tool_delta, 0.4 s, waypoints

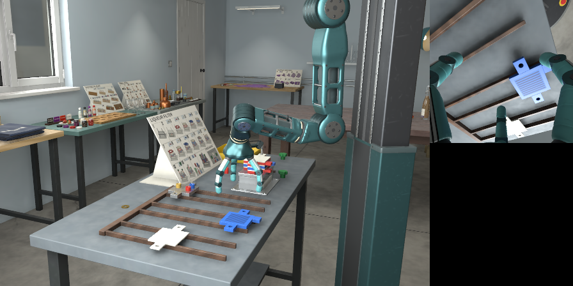R 76 417 1244, -1 100 1, 13 2 -99, 127, tips 0 -72 152, 62 36 152, -63 36 152. Base. Camera 1316, 0 22 98, 100 -1 0

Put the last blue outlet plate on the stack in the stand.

R493600529498500499501i499500500m501500500
